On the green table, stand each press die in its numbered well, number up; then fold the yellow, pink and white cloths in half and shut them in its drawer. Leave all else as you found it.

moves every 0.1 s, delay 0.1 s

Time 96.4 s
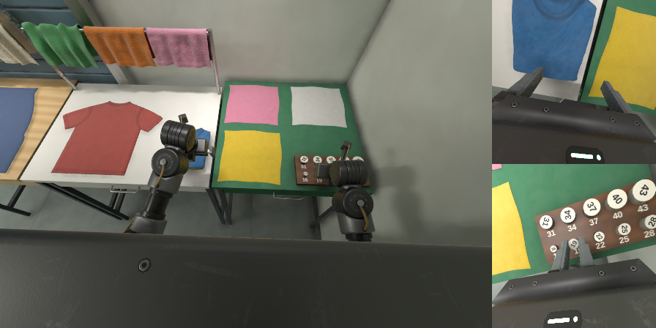C561 R570673336506588548599500489018e572642234 L454667350501596529600500496110e432639263

hold
hold
hold
hold
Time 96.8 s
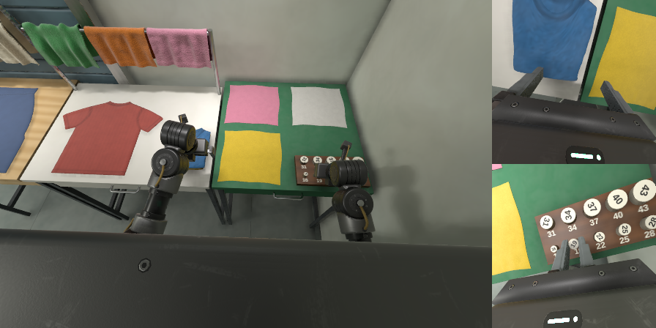C561 R570673337506587548599500489018e572642235 L454667350501596530600500496110e432639264

R500503500 B500500500
R500506499
R501511499
R501513500
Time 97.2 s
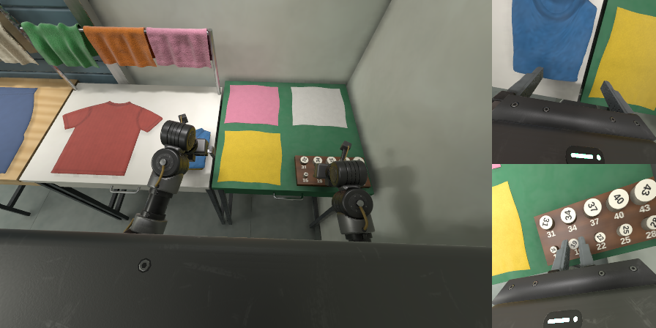C561 R570674336506588548599500489018e572642234 L454667350501596529600500496110e432639263

R501513500
R501509501
hold
R500501500
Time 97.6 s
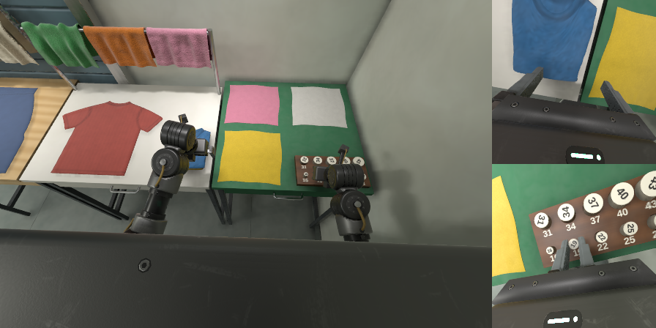C561 R570679336506588548599500489018e571642233 L454667350501596529600500496110e432639263

hold
hold
hold
R500501499
R500502499
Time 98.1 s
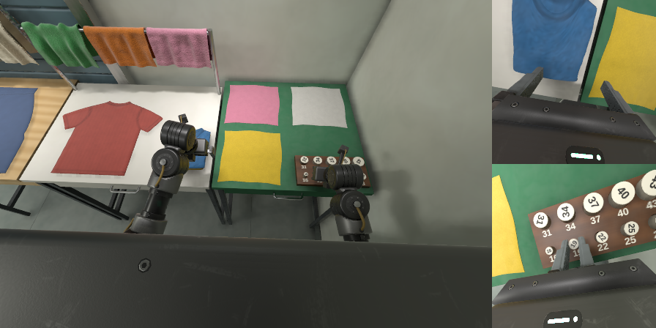C561 R570679336506588548599500489018e571642233 L454667350501596529600500496110e432639263

R500504499
R500504500
R500505500
R500505500
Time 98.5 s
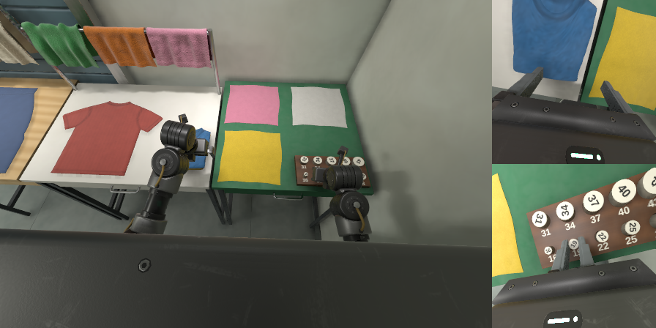C561 R570680336506588548599500489018e571642233 L454667350501596529600500496110e432639263

R500505499
R500504499
R500503500
R500503500
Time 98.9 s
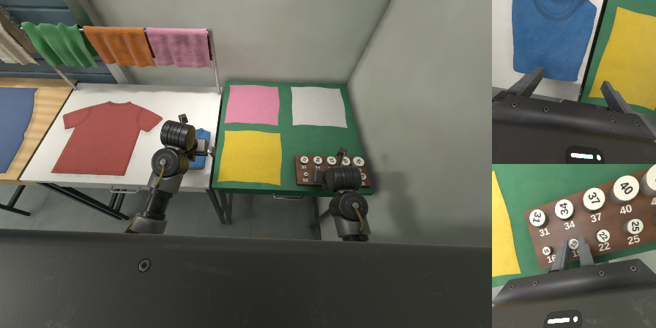C561 R570682336506588548599500489018e571642232 L454667350501596529600500496110e432639263

hold
hold
hold
R500500500499500500511
hold
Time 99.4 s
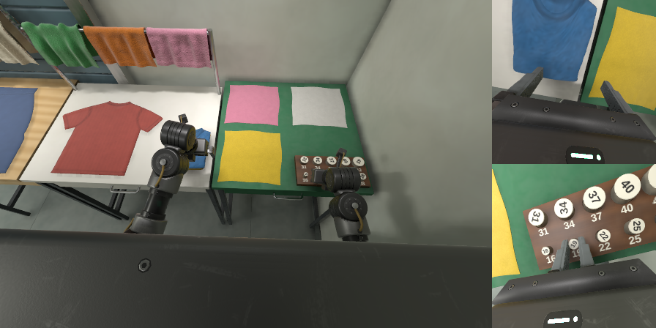C561 R570683336506588548599500489018e571642232 L454667350501596529600500496110e432639263

hold
hold
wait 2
R499491496
R498482491501501501511
